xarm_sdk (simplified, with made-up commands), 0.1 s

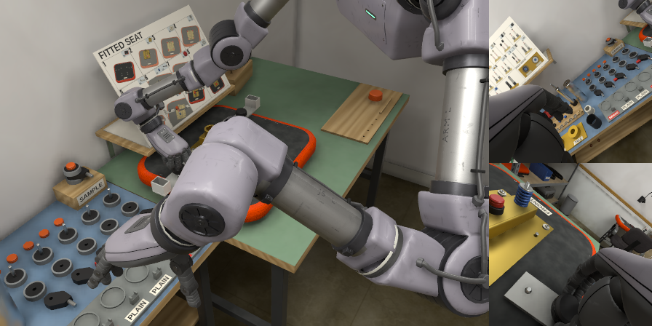R 418 -321 81, -1 0 -100, -74 68 0, 34, tips 15 20 124, 22 69 125, 5 69 125, -11 40 65, -27 38 59. L 475 325 404, 6 7 -100, -74 67 0, 96, tips 15 12 123, 26 -105 124, 5 -106 125, -16 -106 122, -40 -102 103. Base. Camera 427 719 893, -15 -77 -62, -98 21 -3
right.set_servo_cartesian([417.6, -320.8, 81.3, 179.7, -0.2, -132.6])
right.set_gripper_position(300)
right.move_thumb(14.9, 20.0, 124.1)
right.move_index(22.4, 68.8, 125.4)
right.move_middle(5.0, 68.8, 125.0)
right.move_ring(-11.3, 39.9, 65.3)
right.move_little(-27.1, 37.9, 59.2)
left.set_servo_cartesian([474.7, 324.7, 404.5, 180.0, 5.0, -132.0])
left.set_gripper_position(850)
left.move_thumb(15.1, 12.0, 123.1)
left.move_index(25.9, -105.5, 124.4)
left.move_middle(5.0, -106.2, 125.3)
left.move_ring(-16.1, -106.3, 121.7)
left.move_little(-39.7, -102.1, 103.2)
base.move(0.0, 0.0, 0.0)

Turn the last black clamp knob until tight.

right.set_servo_cartesian([417.9, -321.0, 81.5, 179.8, -0.2, -133.1])
right.set_gripper_position(156)
right.move_thumb(16.8, 43.0, 118.8)
right.move_index(21.4, 59.3, 122.6)
right.move_middle(5.0, 59.1, 121.6)
right.move_ring(-11.3, 39.9, 62.9)
right.move_little(-27.1, 37.8, 56.7)
left.set_servo_cartesian([474.8, 324.6, 404.6, 180.0, 5.0, -132.0])
left.move_thumb(15.0, 11.9, 123.1)
left.move_index(25.9, -105.4, 124.4)
left.move_little(-39.7, -102.0, 103.2)
base.move(0.1, 0.0, 0.0)
